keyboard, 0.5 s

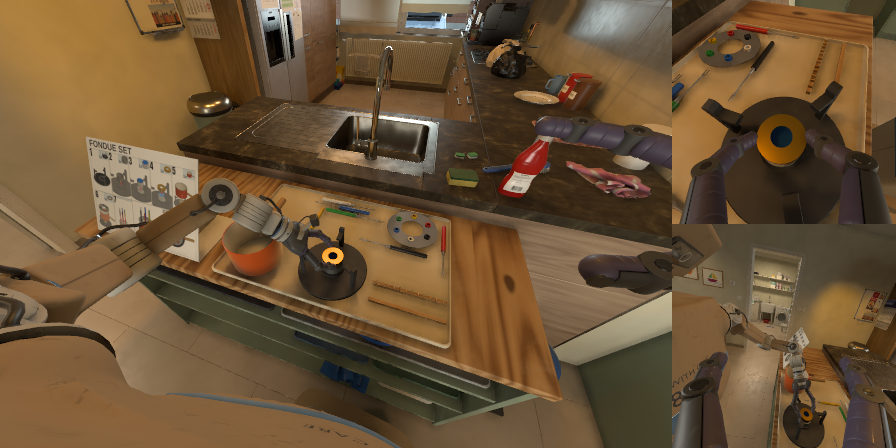R 173 99 140, -94 7 32, 31 -13 94, 126, tips 0 -74 146, 0 74 147. L -15 514 383, 71 71 4, 6 -1 -100, 52, tips 0 32 146, 0 -37 147. Base. Head 22 45. Camera 586, 0 71 70, 100 0 0

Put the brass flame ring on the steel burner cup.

L> f11 x15
